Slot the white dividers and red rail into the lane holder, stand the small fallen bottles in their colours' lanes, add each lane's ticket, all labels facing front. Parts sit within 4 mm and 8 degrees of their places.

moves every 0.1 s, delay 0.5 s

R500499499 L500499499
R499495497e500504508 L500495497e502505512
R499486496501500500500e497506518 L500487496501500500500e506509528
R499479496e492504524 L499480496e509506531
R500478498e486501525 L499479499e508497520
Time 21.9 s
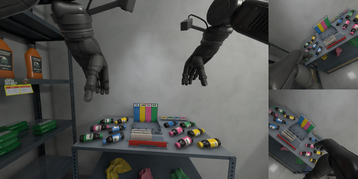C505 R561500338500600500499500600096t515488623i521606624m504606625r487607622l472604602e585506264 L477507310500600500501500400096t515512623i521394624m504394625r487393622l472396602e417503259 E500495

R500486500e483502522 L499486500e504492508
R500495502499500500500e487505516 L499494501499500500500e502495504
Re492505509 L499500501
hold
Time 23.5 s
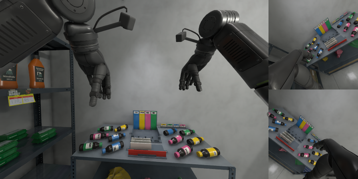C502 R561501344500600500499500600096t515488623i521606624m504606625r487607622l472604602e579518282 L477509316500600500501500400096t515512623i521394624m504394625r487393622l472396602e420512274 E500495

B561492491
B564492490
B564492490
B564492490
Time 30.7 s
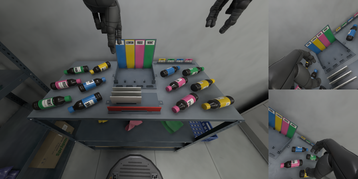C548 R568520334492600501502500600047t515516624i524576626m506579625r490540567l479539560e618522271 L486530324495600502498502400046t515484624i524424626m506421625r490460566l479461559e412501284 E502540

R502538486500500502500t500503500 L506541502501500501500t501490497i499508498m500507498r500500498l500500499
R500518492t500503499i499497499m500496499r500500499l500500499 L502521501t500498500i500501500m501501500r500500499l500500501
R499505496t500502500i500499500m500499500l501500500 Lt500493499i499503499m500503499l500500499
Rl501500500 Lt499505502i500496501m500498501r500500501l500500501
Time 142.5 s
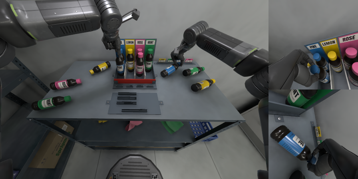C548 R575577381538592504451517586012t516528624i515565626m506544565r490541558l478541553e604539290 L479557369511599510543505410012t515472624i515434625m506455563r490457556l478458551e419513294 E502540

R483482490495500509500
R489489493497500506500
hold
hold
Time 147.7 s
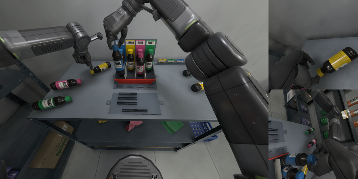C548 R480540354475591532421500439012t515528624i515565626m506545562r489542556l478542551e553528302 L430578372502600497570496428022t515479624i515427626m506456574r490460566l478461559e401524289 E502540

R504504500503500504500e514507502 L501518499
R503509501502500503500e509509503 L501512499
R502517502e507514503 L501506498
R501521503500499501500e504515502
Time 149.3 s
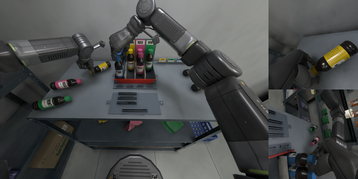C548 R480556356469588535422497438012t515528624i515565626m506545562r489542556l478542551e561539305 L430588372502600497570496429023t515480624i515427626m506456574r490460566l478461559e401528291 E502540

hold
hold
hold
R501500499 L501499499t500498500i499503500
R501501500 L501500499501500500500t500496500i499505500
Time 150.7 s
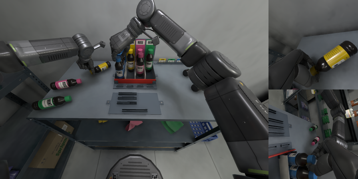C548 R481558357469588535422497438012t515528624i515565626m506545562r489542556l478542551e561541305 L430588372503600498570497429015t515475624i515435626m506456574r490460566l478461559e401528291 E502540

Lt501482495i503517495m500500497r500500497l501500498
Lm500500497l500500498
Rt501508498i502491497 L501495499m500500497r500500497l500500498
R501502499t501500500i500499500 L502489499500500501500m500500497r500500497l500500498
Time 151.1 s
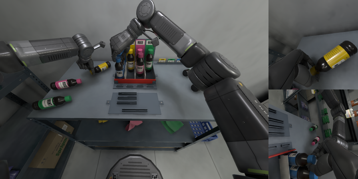C548 R481558357469588535421497438012t515528624i515565626m506545562r489542556l478542551e561541305 L430588372503600498570497429013t515475624i515436625m506456572r490460564l479461558e401528291 E502540

Rt500499500i500501500 L503479501501500501500e505489499
Rt500499500i500502500 L506468503m500500497r500499497l500499498
Rt500498500i500502500 L508459505502500502500
Rt500497500i500503500 L511452507m500500497l500499498
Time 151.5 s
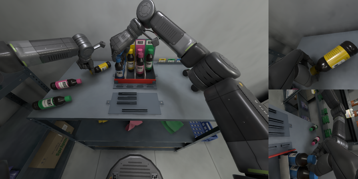C548 R481558357469588535421497438013t514528624i515565625m506545562r489542556l478542551e562541305 L430588372503600498570497429013t515474624i516436626m506456568r490460561l479461555e401528291 E502540

R501492498t500495500i500505500m500499504r500500503l501498502 L514450510
R501481498t500497500i500504500m500499506r500499504l500499503 L516447513501500500500t502483495m500499498r499499499l500499499e528482509
R508471500500503500500m500501507r501497504l501498505 L519447512e531481508
R521468502500508500500m500500506r500499505l500499503 L521446507501501501500e531479505
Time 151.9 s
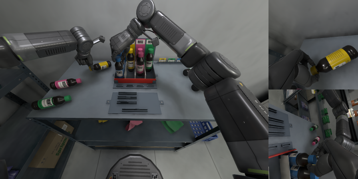C548 R481558356469588535422497438016t514526624i515568626m506545562r489542556l478542551e562541305 L432578373501600499570498429013t515474624i516436626m506456565r490459557l479460552e403523290 E502540

R540478504499515499500m500500506r500500504 L522452495r500498499
R557493507498522499500t501500500m500500502r500500504l500500502 L522458479501502500500
R568509509497527499500m500500502r500500502e563508489 L520469462500503500500
R571516510496529499500m500500502r500500502e565510483 L517479448500504500500
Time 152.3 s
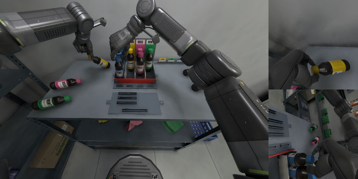C548 R481554357469589535421497438021t514522624i515572626m506544567r490542559l478541554e561540305 L436562377500600500570500429013t515474624i516436626m506455563r490459556l478459551e409518292 E502540

R571516509497529499500m500500502l501500502e560508480 L515487440500505500500
R571516510497529499500m500500501e553509478 L514491436500505499500e474488475
R571516511497530500500r500500501e548508476 L518493438500505499500e480488478
R571517511496529500500l500499501e542507475 L524494442499505500500e489488483
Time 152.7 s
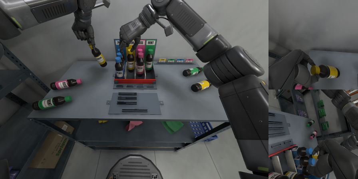C548 R500550360480590540408497461022t515522624i515573626m506544572r490540564l478540557e577537302 L445545373500600501569501427013t515473624i516436626m506455563r490457556l478459551e415509290 E502540

R572518511496529501500e538507475 L534496450499505500500e502489492
R572517512497529501500 L544496460499505500500e516487500
R572516512497529501500 L554497473499505500500e530487508
R572516512497529501500 L561497485499505500500e542487514
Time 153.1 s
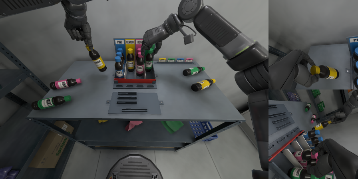C548 R526556364496591540400497497022t515522624i515573626m507544574r490541566l479540559e598540294 L450541351500600501564501423013t515473624i516436626m506455563r490457555l478459551e405504281 E502540

R571516512497529501500 L561498498499505500500t503483496e548491518
R571516512497529501500 L559498510500505499500e551495519
R571517512497529502500 L551499524500505499500e549501519
R571516512498529502500 L540499537500506499500e544506518
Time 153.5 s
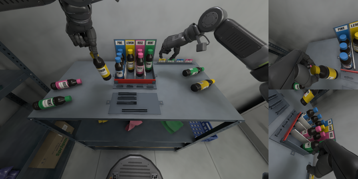C548 R554563369509593535406496535022t515522624i515573626m507544574r490540566l478539560e612543285 L465540336499600501559501419013t515473624i516436626m506455563r490457555l478459551e409500280 E502540

R571516512498529502500 L526499549500505500500
R570515512498529502500 L514498557501505500500
R565514511499527502500 L505498556501504499500
R554511509500522501500 L499498547501504499500
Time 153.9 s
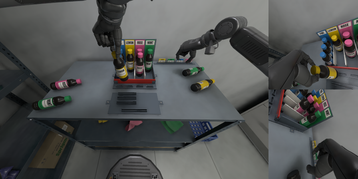C548 R581570373518595525426497567022t515522624i515573626m507544574r490540566l478539560e618544278 L487540338499600500553501415013t516474624i516436626m506455563r490457555l478459551e427497286 E502540

R536507505500515501500 L497498530
R517502502 L497498514
hold
hold
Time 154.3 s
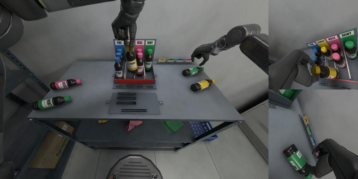C548 R607576378522596515456497590022t515522624i515573626m507544574r490540566l478539560e620546275 L495540358499600499548500412013t516474624i516436626m506455563r490457555l478459551e440502293 E502540

R498498499500500499500
hold
hold
hold
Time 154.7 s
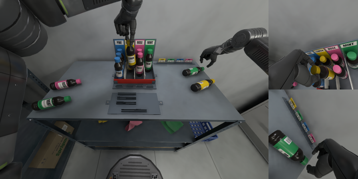C548 R617579379523597511468496595022t515522624i515573626m507544574r490540566l478539560e620547275 L495540366500600500546500411013t516474624i516436626m506455563r490457555l478459551e444505295 E502540

hold
R498497499 L498498498
R497497499 L497498498
hold
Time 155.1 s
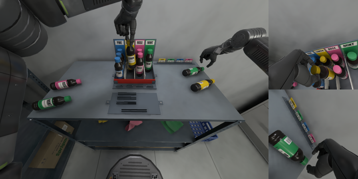C548 R617579379524597511468497595022t515522624i515573626m507544574r490540566l478539560e620547276 L495540366500600500546500411013t516474624i516436626m506455563r490457555l478459551e444505295 E502540

hold
hold
R499505498t500499500 L497499499500501500500
R499512498 L494500499500502500500
R499519498 L491501499500503499500
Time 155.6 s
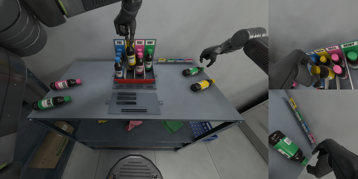C548 R617578380524597511468497595022t515522624i515573626m507544574r490540566l478539560e620547276 L494540366500600500546500411013t516474624i516436626m506455563r490457555l478459551e443505295 E502540

R499520499e502506498 L490502498500504499500e488499499
R499517499 L490505499500504499500
R499512498 L492508500500503500500
R499506498 L495511501
L498511502
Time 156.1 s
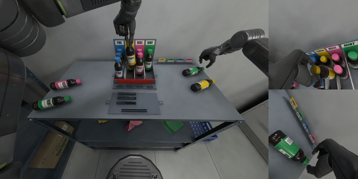C548 R617581379524597511468497595022t515521624i515573626m507544574r490540566l478539560e621548275 L493540366499600500545500411013t516474624i516436626m506455563r490457555l478459551e441505295 E502540

hold
hold
hold
R499499500500501500500t500502500i500496500 L499496499
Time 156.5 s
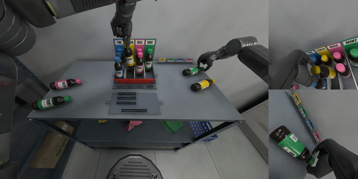C548 R617587379524596511468497595023t515521624i515573626m507544574r490540566l478539560e621550274 L491543366500600500541500409013t516474624i516436626m506455563r490457555l478459551e437506295 E502540

R499500500t500504500i500494500 L499491499
Ri500494500 L499487499
Rt500504501i500494500 L499485498t501483495
Rt500503501i500494500 L499489498
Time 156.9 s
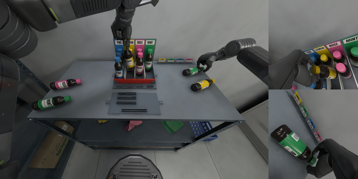C548 R617588379524597511468497595023t515521624i515573626m507544574r490540566l478539560e621550275 L490545367500600500541500409013t516473624i516436626m506455563r490457555l478459551e437507296 E502540

Rt500504500i500496500
Ri501495499
Rt501510497i502489497m500500498r500500498l501501498
Rt501516495i503483494m500500497r500500497
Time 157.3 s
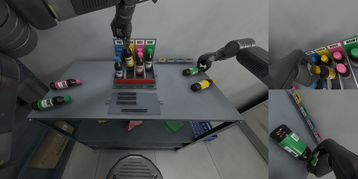C548 R617588379524597511469497595016t515524624i515567626m507544574r490540566l478539560e621550274 L490543367500600500541500409013t516474624i516436626m506455563r490457555l478459551e438506295 E502540

Rt501518495i503482494m500500497l501501497 L499498498
Rt501519495i503482494m500500497r500500497
Rm500500497r500500497l500500498
Rm500500497l500500498
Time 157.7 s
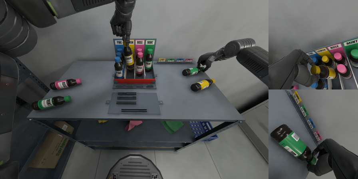C548 R617588379524597511469497595014t515526625i515565626m507544574r490540566l478539559e621550275 L490541367500600500541500409013t516474624i516436626m506455563r490457555l478459551e438505295 E502540

R498495499500500501500m500500497r500500497l500500498 L498498498
R498489498499500502500 L497498498
R496478498498500504500m500500497r500501497l500501498 L496498496
R494467497497500505500 L496499495501499500500
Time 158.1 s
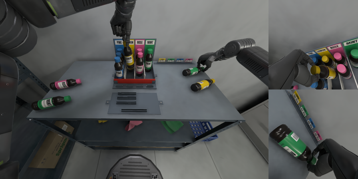C548 R617588379524597511469497595013t515526624i516564626m507544570r490540562l479540556e621550274 L491541366500600500541500409013t516474624i516436626m506455563r490457555l478459551e438505295 E502540

R491459497496499507500t502519495i502482494m500500497r500501497l500501498 L496501494
R487454495496499507500 L496505496
R483454494496500508500 L497509498500499500500
R479455492496500508500t502518495m500501498r500501499l500501499 L498511501
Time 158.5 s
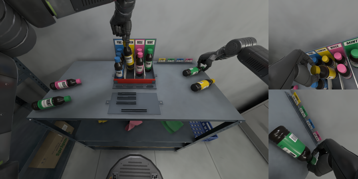C548 R616586379521597510469497595013t515526624i516564626m507544567r490541559l479540554e621549275 L490541366500600500541500409013t516474624i516436626m506455563r490457555l478459551e437505294 E502540

R477461492496500508500e490481506 L499509501
R476466491497500508500
R477474491498500506500
R481481492498500505500
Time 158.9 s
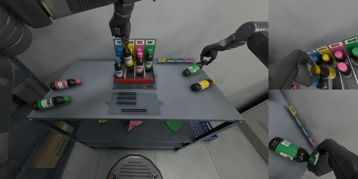C548 R613572378514599506468499595013t515526624i516564626m507544564r490541557l478541552e618545278 L489542365500600501541501409013t516474624i516436626m506455563r490457555l478459551e436505294 E502540

R488489495499500503500
R494494497
hold
hold
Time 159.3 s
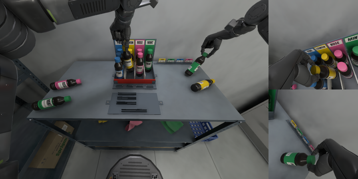C548 R605559375504600501469500595013t515526624i515564626m507545562r490542556l478542551e616538280 L489546366499600500542501409013t516474624i516436626m506455563r490457555l478459551e436507295 E502540

hold
Rt503519494r499501499 L498503499
L498510499
L498519500e498506503
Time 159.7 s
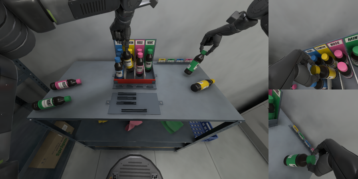C548 R601556374500600500469500595013t515526624i515564626m507545562r490542556l478542551e615536280 L489546366499600500542501409013t516474624i516436626m506455563r490457555l478459551e436507295 E502540

L498523501e497507503
L497521501
L497514500
L498507499
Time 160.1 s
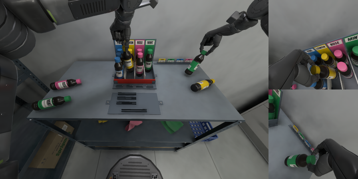C548 R601556374500600500469500595013t516526624i515564626m507545562r490543556l478542551e615537280 L489547366499600501542501409013t516474624i516436626m506455563r490457555l478459551e435508296 E502540

hold
hold
L499498499500501500500
hold
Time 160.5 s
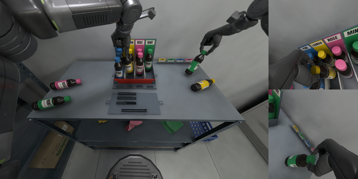C548 R601556374500600500469500595013t516526624i515564626m507545562r490543556l478542551e615536280 L489555366499600500542501409013t516474624i516436626m506455563r490457555l478459551e434510297 E502540

hold
hold
L497499498
hold
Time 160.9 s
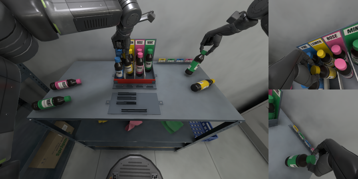C548 R601556374500600500469500595013t516526624i515564626m507545562r490543556l478542551e615536280 L489556367499600500542501409013t516474624i516436626m506455563r490457555l478459551e434510297 E502540

L496500499
L496501499501499500500
L497504499
L499505499
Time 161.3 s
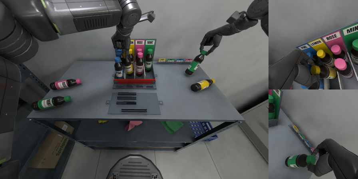C548 R601556374500600500469500595013t516526624i515564626m507545562r490543556l478542551e615536280 L489556367499600500541501409013t516474624i516436626m506455563r490457555l478459551e434510297 E502540

L507504503
L515504506
L515504506
hold
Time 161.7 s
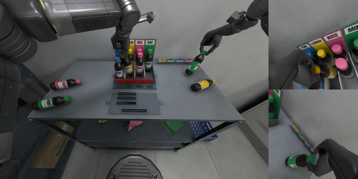C548 R601556374500600500469500595013t516526624i515564626m507545562r490543556l478542551e615536280 L488557367499600501542501409013t516473624i516436626m506455563r490457555l478459551e433511297 E502540

hold
Rt501518495
hold
L499503499
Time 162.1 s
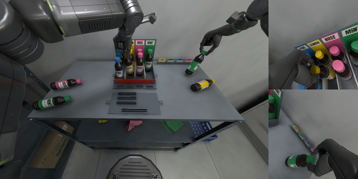C548 R601556374500600500468500595013t516526624i515564626m507545562r490543556l478542551e615537280 L492557369499600502542502409013t516473624i516436626m506455563r490457555l478459551e437512299 E502540

L499501499
L499498499
L499496498
L499494498
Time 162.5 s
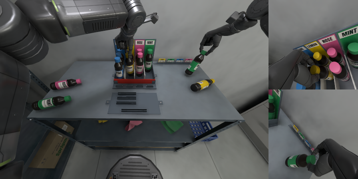C548 R600556374500600500469500595013t516526624i515564626m507545562r490543556l478542551e615537280 L492557369499600502542502409013t516473624i516436626m506455563r490457555l478459551e438512299 E502540

hold
R499497498
hold
hold
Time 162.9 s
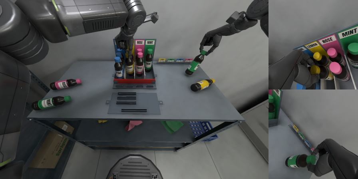C548 R601556374500600500468500595013t515526624i515564626m507545562r490543556l478542551e615537280 L492557369499600501542501409013t516473624i516436626m506455563r490457555l478459551e438512299 E502540

L498498499
L497498498
L495499497
L494499496500499500500
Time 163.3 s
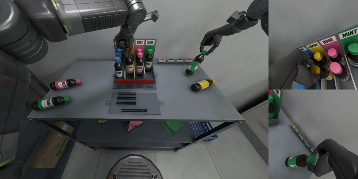C548 R601556374500600500469500595013t515526624i515564626m507545562r490543556l478542551e615536280 L492556369499600501542501409013t516473624i516436626m506455563r490457555l478459551e438511298 E502540

L494499496
L496500497500498500500
L497502498
L499505499
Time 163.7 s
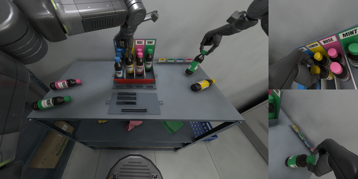C548 R601556374500600500469500595013t515526624i515564626m507545562r490543556l478542551e615536280 L492556369499600501542501409013t516473624i516436626m506455563r490457555l478459551e438511298 E502540

L504504501
L509503503e512503502
L508503503e512501501
hold
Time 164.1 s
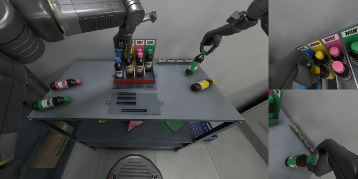C548 R601556374500600500468500595013t515526624i515564626m507545562r490543556l478542551e615536280 L490557368499600501544501410013t516473624i516436626m506455563r490457555l478459551e436511298 E502540

hold
hold
L499500499
L499498499
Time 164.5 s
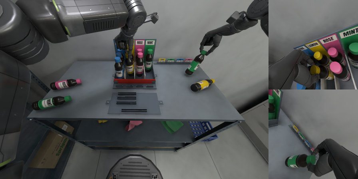C548 R601556374500600500469500595013t515526624i515564626m507545562r490543556l478542551e615537280 L493557369499600501544502410013t516473624i516436626m506455563r490457555l478459551e439512299 E502540

L499496499
L499494498
L499494498
hold
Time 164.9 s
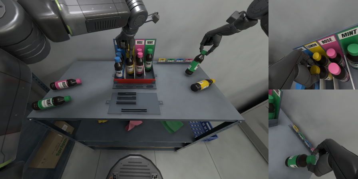C548 R600556374500600500469500595013t515526624i515564626m507545562r490543556l478542551e615536280 L493557369499600501544501410013t516473624i516436626m506455563r490457555l478459551e440511299 E502540

hold
hold
hold
L497499498
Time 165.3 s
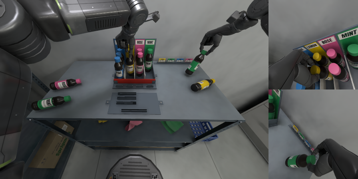C548 R600556374500600500468500595013t515526624i515564626m507545562r490543556l478542551e615536280 L493556369499600501544501410013t516473624i516436626m506455563r490457555l478459551e440511298 E502540

L495499497501500500500
L494499496
L494500496
L496503497
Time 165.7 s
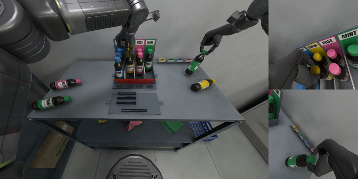C548 R601556374500600500469500595013t515526624i515564626m507545562r490543556l478542551e615536280 L493556369499600501544501410013t516473624i516436626m506455563r490457555l478459551e440511298 E502540

L498505499
L502504501
L506503502
L506503502
